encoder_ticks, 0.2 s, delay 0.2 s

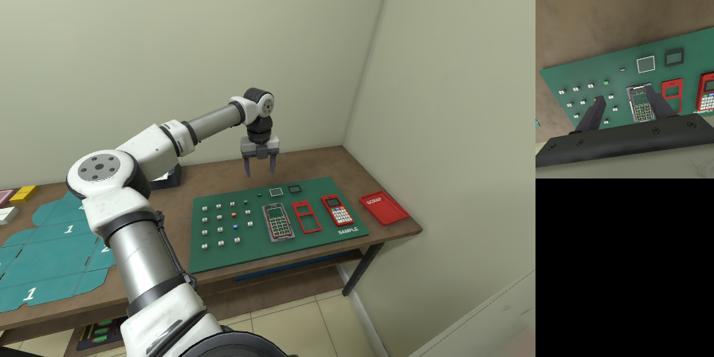R joints -23 105 87 90 75 94 121, 735 -217 150, -1 1 -100, -17 -99 -1, 70. Torso joints 568. Base. Camera 247 -33 568, 69 -30 -66, -40 -92 0
1789,3242,3032,3076,2897,3118,3429,70,568,0,0,2048

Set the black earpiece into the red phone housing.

1790,3168,3104,3088,2976,3041,3434,25,568,0,0,2048
